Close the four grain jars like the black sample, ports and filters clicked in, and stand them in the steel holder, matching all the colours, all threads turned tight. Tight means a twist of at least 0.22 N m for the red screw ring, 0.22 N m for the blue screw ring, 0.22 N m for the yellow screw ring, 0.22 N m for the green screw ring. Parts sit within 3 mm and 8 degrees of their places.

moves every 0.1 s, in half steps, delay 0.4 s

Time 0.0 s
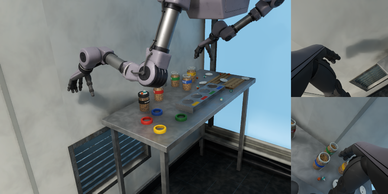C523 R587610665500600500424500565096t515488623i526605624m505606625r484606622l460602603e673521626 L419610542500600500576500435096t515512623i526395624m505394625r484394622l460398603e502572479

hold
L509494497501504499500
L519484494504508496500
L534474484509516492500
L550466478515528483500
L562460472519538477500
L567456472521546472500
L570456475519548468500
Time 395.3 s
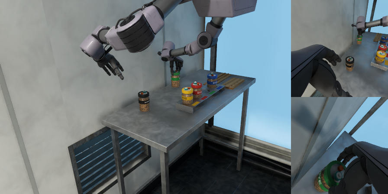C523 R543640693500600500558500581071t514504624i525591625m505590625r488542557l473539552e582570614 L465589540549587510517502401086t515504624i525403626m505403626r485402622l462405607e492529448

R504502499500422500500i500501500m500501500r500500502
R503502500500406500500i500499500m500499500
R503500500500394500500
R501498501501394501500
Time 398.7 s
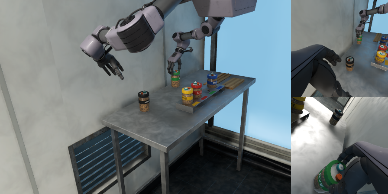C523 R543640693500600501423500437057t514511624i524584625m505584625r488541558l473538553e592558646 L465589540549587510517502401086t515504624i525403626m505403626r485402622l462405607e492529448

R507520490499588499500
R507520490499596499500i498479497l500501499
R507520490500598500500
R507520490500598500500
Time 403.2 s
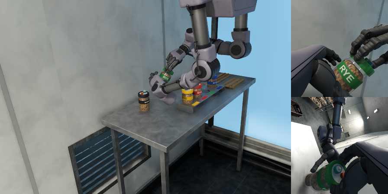C523 R527611613438578496469470410057t511511624i524583625m505584626r488543556l472540551e617578581 L516624611526526593573557463086t515504624i525403626m505403626r485402622l462405607e558578506

L504502502499498484500t500498500i500501500m500501500r500501500l500501501
L507502502499498484500t500495500i500504500m500504500r500505500l501504502
L508502500499500490500t500495500
R500498500500500503500 Lt500495500i500504500m500504500r500505500
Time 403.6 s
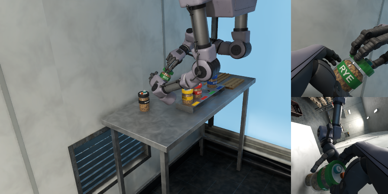C523 R527611613438578496469470410057t511511624i524583625m505584626r488543556l472540551e617578581 L516624611527526593575555463086t515504624i525403626m505403626r485402622l462405607e558578506

Lt500495500i500504500m500505500r500505500l501503501
R500498500 Lt500495500i500504500r500505500l501505501
Rt506541489m500478494 Lt500495500i500504500m500505500r500505500
Lt500495500i500504500m500505500r500505500l501503500
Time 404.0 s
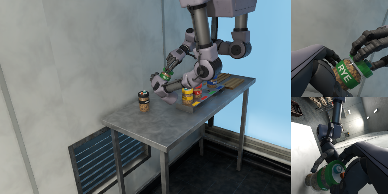C523 R527611613437578496469470410057t511511624i524583625m505584626r488543556l472540551e617578581 L517624611528524593579549463077t515499624i525407626m505407626r485407622l463410609e560577507

Lt500495500i500504500m500505500r500505500l500500499
Lt500495500i500504500m500505500r500505500l500498498
Lt500501500i500504500m500505500r500505500l498493498
Lt500499500i500499500m500500499r500500499
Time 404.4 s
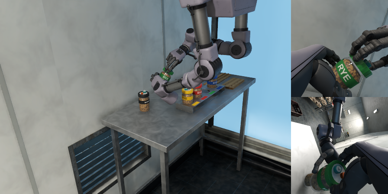C523 R527611613437577496469470410057t512511624i524583625m505584626r488543556l472540551e617578581 L517624611528524593579549463066t515493624i524412626m505413626r486413622l465418611e560577507

Lt500482499i500507500m500503499r500502500l499498499
Lt501464495i499514499m500507499r500503500l500502500
Lt503455489i498522497m500512498r500506500l500503501
Li498522497m500513498l500503501
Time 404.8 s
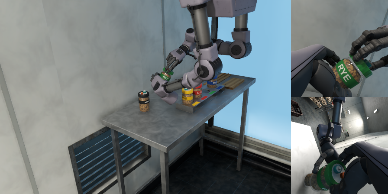C523 R527611613437578496469470410057t512511624i524583625m505584626r488543556l472540551e617578581 L517624611528524593579549463064t516494624i524415626m505416626r486417622l464413609e560577507

Lt504457488i498524496m500515497
Ll499500500
R500498500494508500500t505543488i498478497m500477494
R500498500490514498500
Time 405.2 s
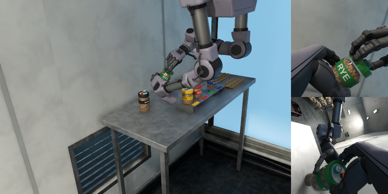C523 R527611613437577496469470410057t512511624i524583625m505584626r488543556l472540551e617578581 L518624611528525593579549463059t515490625i524415626m505415625r486415622l464415610e560577507

R501498499489518500500
R500498500489518500500
R500498500489518500500
R501498501489518500500t509543488m500476493
